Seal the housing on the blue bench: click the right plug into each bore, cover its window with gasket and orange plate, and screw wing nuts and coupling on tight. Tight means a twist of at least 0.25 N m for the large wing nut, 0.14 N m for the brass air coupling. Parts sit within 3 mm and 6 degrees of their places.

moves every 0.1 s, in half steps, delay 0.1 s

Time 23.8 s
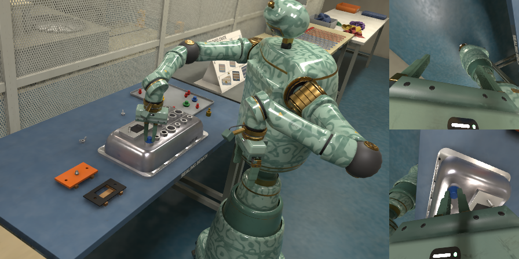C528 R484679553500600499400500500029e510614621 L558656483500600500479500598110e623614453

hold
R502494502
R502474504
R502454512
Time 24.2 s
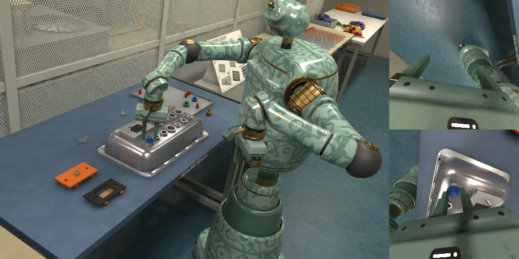C528 R484677553500600499400500500028e510612621 L558656483500600500479500598110e623614453

R508456544500500500497
R515472578
R517488600
R519498608
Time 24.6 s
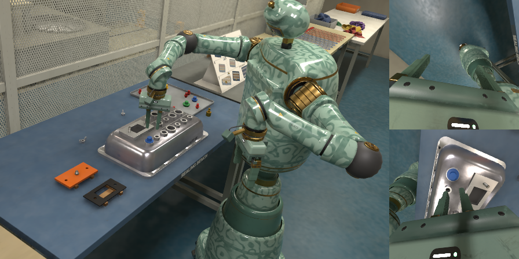C528 R487670567499600499400499500025e506607637 L558656483500600500479500598110e623614453

R521500610502500498500
R521500608
R521502608
R521502610
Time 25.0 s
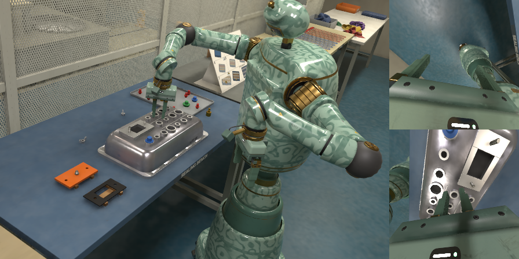C528 R490670586499600499400499499025e506606654 L558656483500600500479500598110e623614453

R521502610
R521502610
R519502608
R519502608
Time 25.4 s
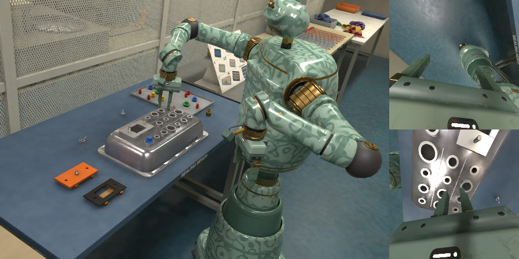C528 R494671612499600499400499500025e513605682 L558656483500600500479500598110e623614453

R521502608
R521502608
R519506608
R519512606
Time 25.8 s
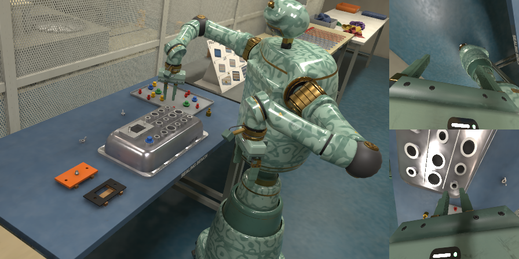C528 R498671634499600499400499500025e526605701 L558656483500600500479500598110e623614453

R519528604
R519544598
R517556592
R517562588
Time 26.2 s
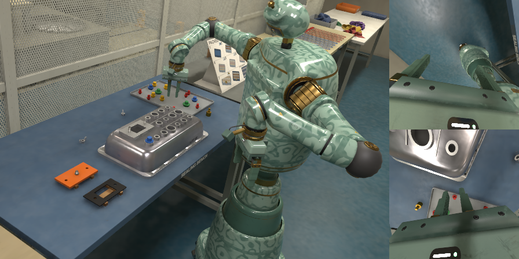C528 R501680655499600499400499499025e542610714 L558656483500600500479500598110e623614453

R515562576
R513562562
R508556538
R504546518
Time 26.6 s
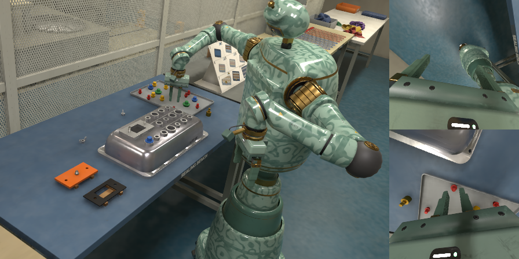C528 R504691667500600500400500500025e549613718 L558656483500600500479500598110e623614453

R502524506500500500500
hold
R500500500
hold
R500500500500500500491
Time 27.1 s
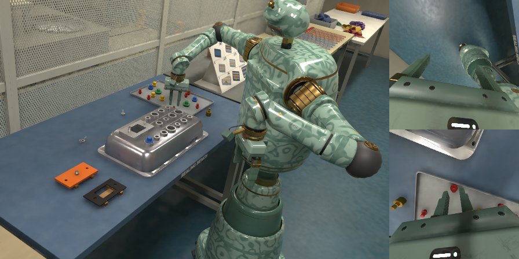C528 R504696669500600500400500500025e550614718 L558656483500600500479500598110e623614453

R500504498
R500510498
R500516500
R502518500
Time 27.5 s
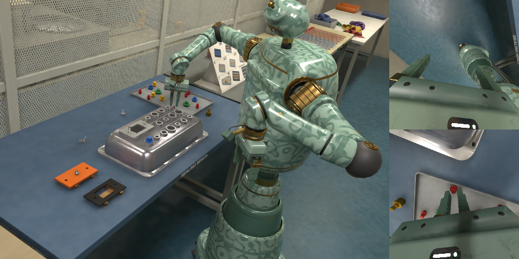C528 R504698668500600500400500499016e549615718 L558656483500600500479500598110e623614453

R502516500
R502514500
R500512500
R500508500
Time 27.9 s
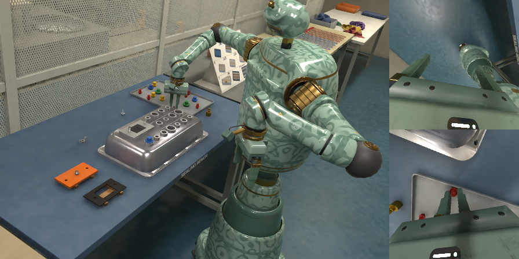C528 R504701668500600500400500499016e548615717 L558656483500600500479500598110e623614453

R500506500
hold
R500506500500500500484
hold
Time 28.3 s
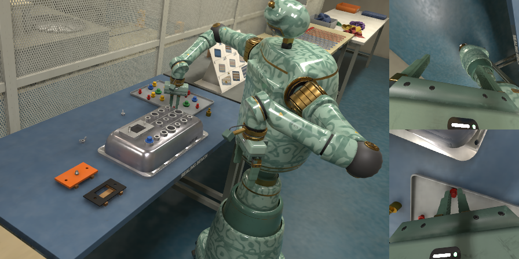C528 R504701668500600499400500500016e548615717 L558656483500600500479500598110e623614453

hold
hold
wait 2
R502478498
R500448492
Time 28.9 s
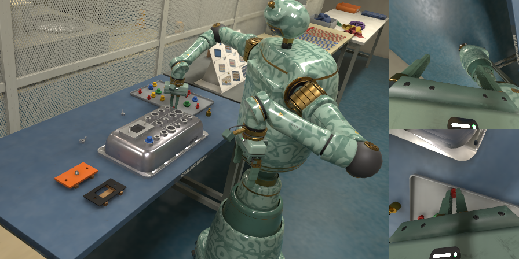C528 R504701668499600499400499500011e548615718 L558656483500600500479500598110e623614453

R496424470
R494416446
R489414428
R489416420e444468467
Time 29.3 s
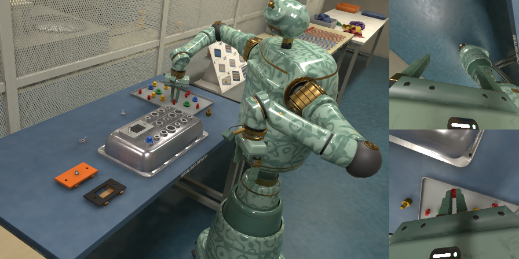C528 R503685660499600499400499500011e545612716 L558656483500600500479500598110e623614453

R489424414
R487432408
R487454400
R485472390
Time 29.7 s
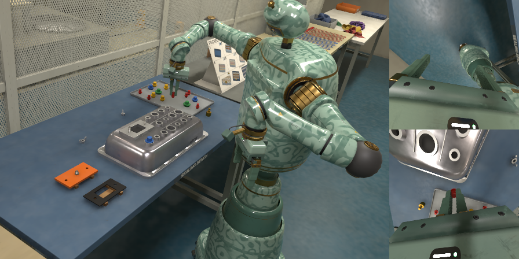C528 R500670642500600500400500500011e530605705 L558656483500600500479500598110e623614453

R485488386
R485496386
R485500386
R485502384
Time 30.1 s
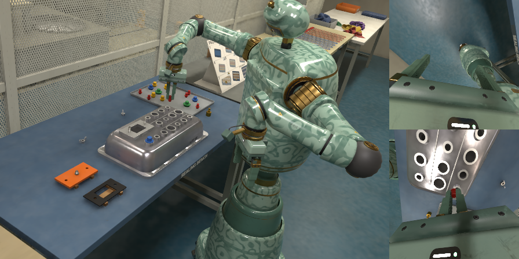C528 R497668618500600500400500500011e515604685 L558656483500600500479500598110e622614453

R485502384
R485500384
R485500386
R485500384
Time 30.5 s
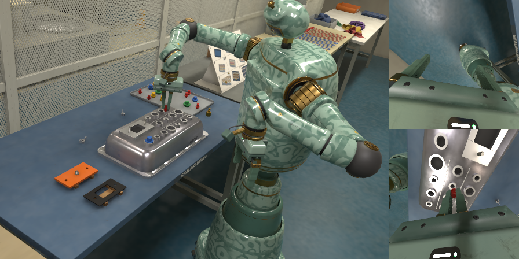C528 R495668594501600500400501500011e507605662 L558656483500600500479500598110e622614453

R483500386
R483502390
R487514408
R489526430
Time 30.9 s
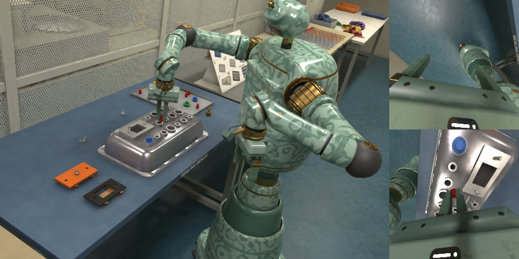C528 R492668570501600500400501500011e506606639 L558656483500600500479500598110e622614453

R492536464
R496538488500500502500
R498528500
hold
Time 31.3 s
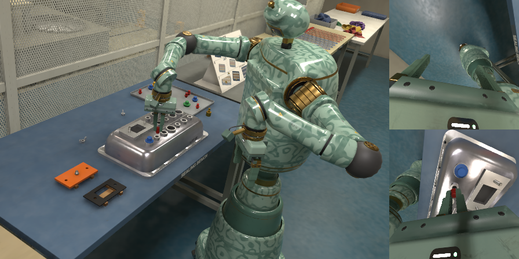C528 R491674563500600500400500500011e507610633 L558656483500600500479500598110e623614453

hold
hold
R500500502
R500502502
R500504502
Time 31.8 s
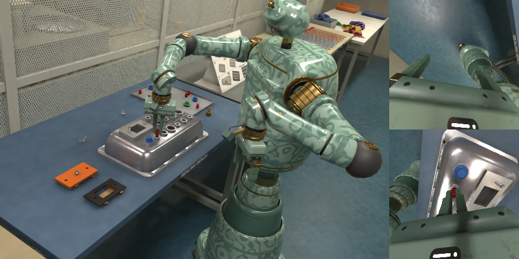C528 R491676563500600500400500500011e507610633 L558656483500600500479500598110e623614453

R500508502
R500510502
R500512502
R500510500
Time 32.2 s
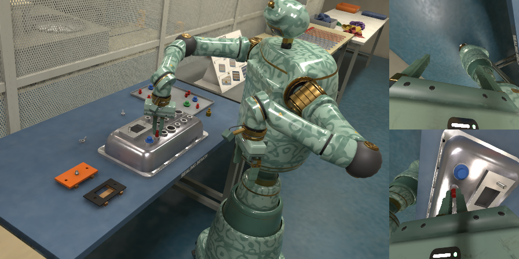C528 R491678563500600500400500500011e507612633 L558656483500600500479500598110e623614453

R500510500
R500512500
R500512500
R500516500
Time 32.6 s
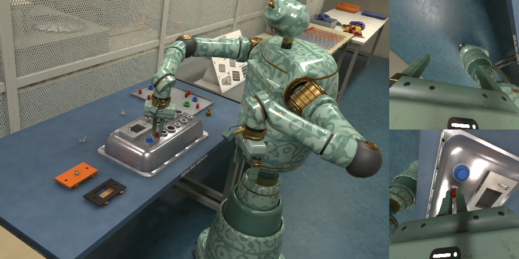C528 R491679563500600500400500500011e507613633 L558656483500600500479500598110e623614453

R500522500
R500526502
R500530502
R498500500
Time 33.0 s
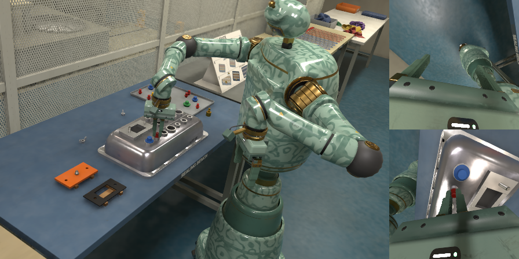C528 R491679563500600499400500500011e507613633 L558656483500600500479500598110e623614453

hold
R498500500500500500500
hold
hold
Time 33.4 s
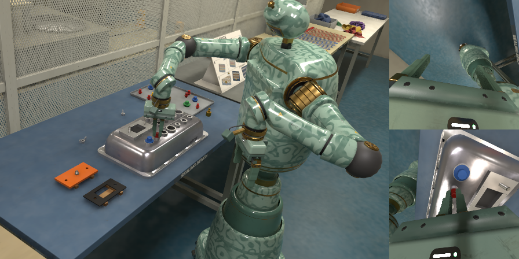C528 R491679563500600500400500500011e507613633 L558656483500600500479500598110e623614453

hold
R500498500
R500496500
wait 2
R500496500500500500512
R500498500
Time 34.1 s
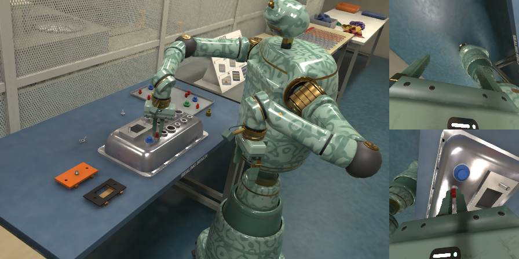C528 R491679563500600500400500500013e507612633 L558656483500600500479500598110e623614453

hold
R500494502
R500472504
R500454512500500500510
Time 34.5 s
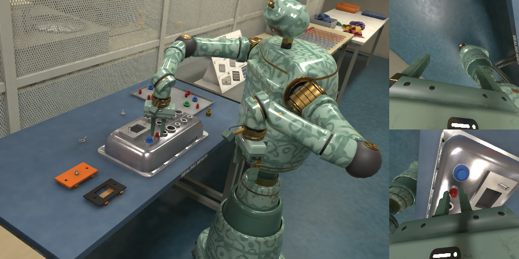C528 R490678563500600500400500500023e507611634 L558656483500600500479500598110e623614453

R500456544
R501470578
R501486602
R501496608
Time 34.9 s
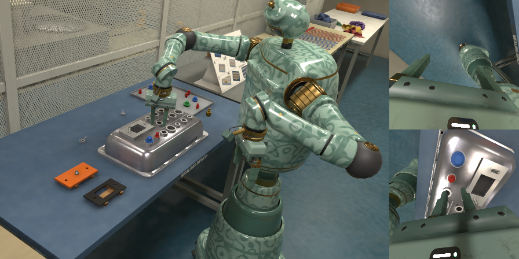C528 R490670574499600499400499500033e505606648 L558656483500600500479500598110e623614453

R501500610
R501502610
R499502612
R499502610
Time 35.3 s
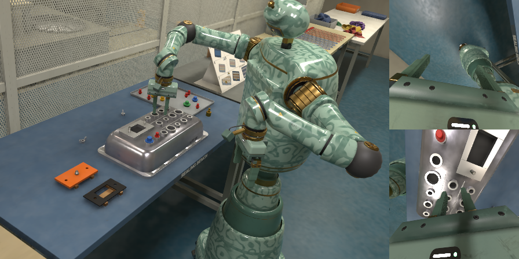C528 R490670597499600499400499500033e509605670 L558656483500600500479500598110e623614453

R501500612
R501500612
R499500610
R499502610
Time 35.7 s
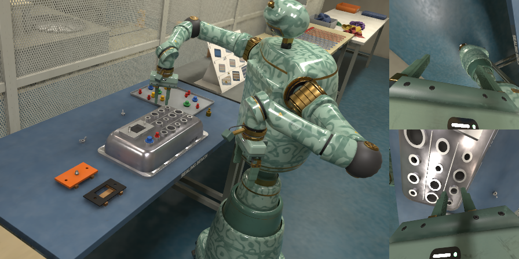C528 R490670620499600499400499500033e518604690 L558656483500600500479500598110e623614453

R501506610
R501510610
R501518610
R499526606
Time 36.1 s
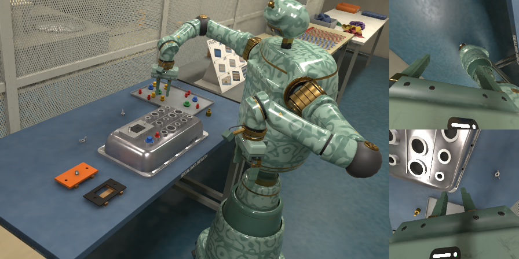C528 R489671640499600499400499500033e527605702 L558656483500600500479500598110e623614453

R499532606
R501536604
R501536604
R501534604
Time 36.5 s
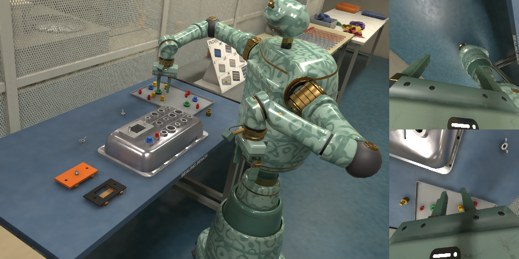C528 R489679665500600499400500500033e543610715 L558656483500600500479500598110e623614453

R499534604
R499536600
R499538592
R501540578
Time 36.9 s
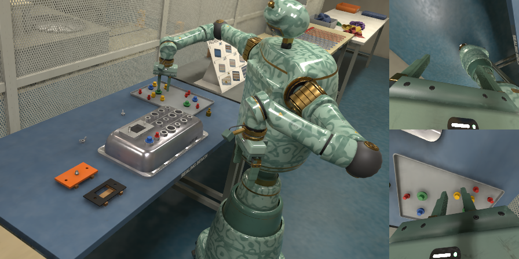C528 R488686687500600499400500500033e551612719 L558656483500600500479500598110e623614453

R500542550
R500540524
R500524506
R502508500
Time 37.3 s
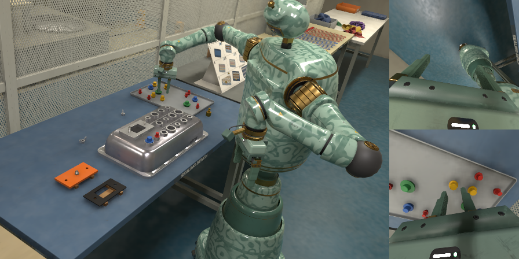C528 R488695696500600500400500500033e552614720 L558656483500600500479500598110e623614453

hold
hold
hold
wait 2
R500498498
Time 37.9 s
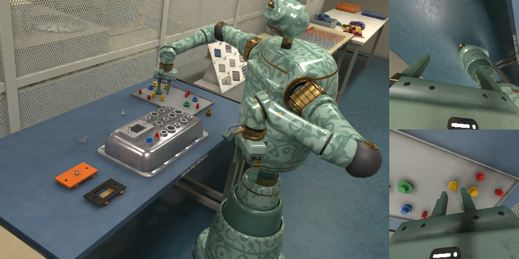C528 R489695696500600500400500500033e552614720 L558656483500600500479500598110e623614453

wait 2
R500500500
hold
R502502496500500500490
R502504490
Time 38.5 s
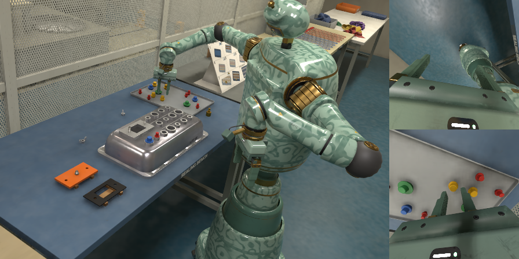C528 R488696695500600500400500500027e552614720 L558656483500600500479500598110e623614453

R500506488
R500508494
R500512498
R502516500
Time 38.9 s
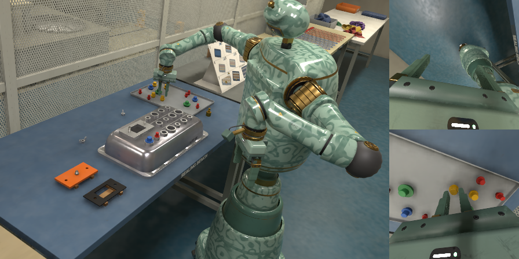C528 R488697694500600500400500500023e551614719 L558656483500600500479500598110e623614453

R502518500
R500516500
R500512500
R500510502
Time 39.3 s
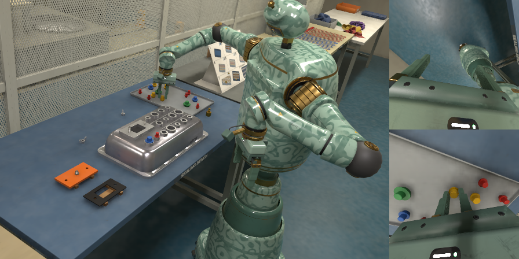C528 R488701694500600500400500500023e549615718 L558656483500600500479500598110e623614453

R502506502
R502504500
hold
hold
R500504500500500498478
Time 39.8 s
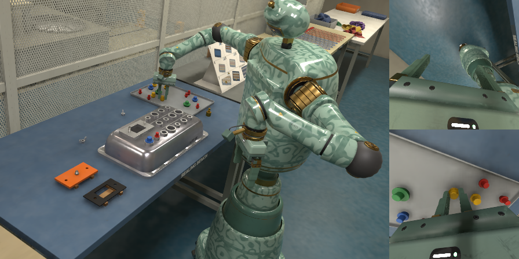C528 R488701694499600500400499500023e549615718 L558656483500600500479500598110e623614453

hold
hold
hold
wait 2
R502478498
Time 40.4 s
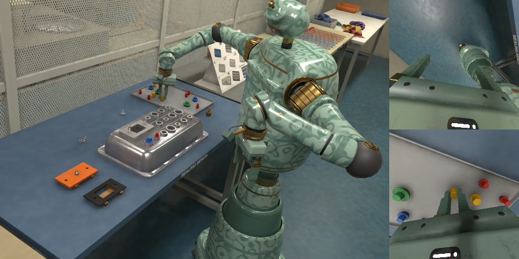C528 R488701694500600500400500500016e549615718 L558656483500600500479500598110e623614453

R502450490
R502434460
R505432428
R505438408e474484488
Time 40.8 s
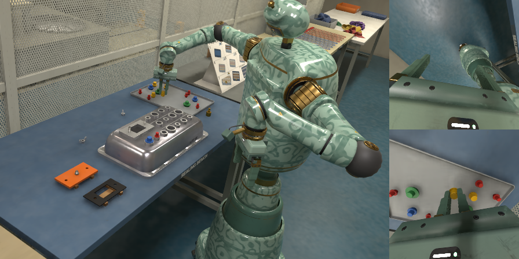C528 R489689686500600500400500500016e550613719 L558656483500600500479500598110e623614453

R505444402e464478482
R505446400
R507446398
R507448396
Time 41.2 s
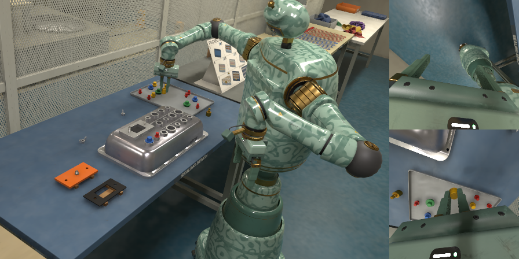C528 R490678665500600500400500500016e542609714 L558656483500600500479500598110e623614453

R507450396
R507456394
R507466392
R509482388
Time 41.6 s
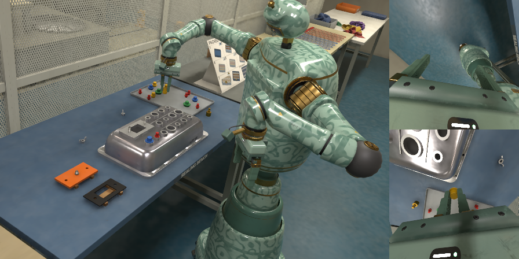C528 R492669643500600501400500500016e529605704 L558656483500600500479500598110e623614453

R507492386
R507498384e437492417
R507500386
R507500386
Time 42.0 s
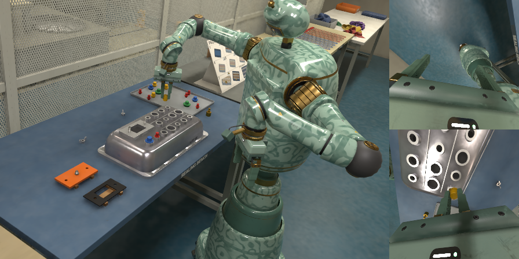C528 R494668618500600501400500500016e516603686 L558656483500600500479500598110e623613453

R507500386
R507500384
R507500384
R507500386
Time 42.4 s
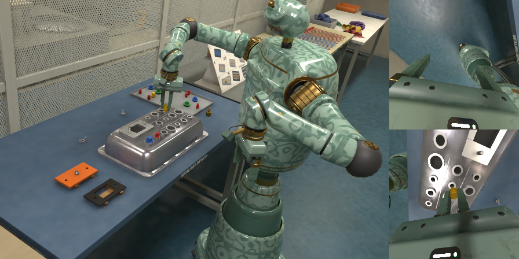C528 R496668594501600501400501500016e507604665 L558656483500600500479500598110e623613453

R507502390498500502500
R505512410
R503524434
R502536464
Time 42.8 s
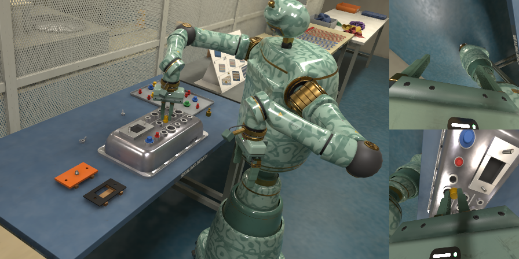C528 R497669576500600500400500500016e506605649 L558656483500600500479500598110e623613453

R500540488
R498526500
hold
hold
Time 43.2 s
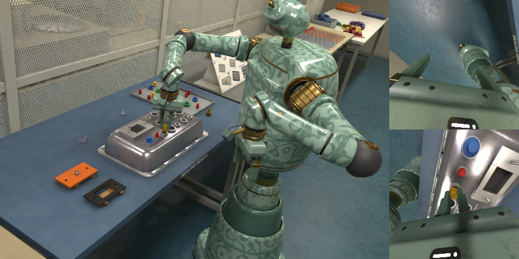C528 R497676573500600500400500500016e505609644 L558656483500600500479500598110e623614453

R500500500
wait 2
R500502502
R500506502
R500510502
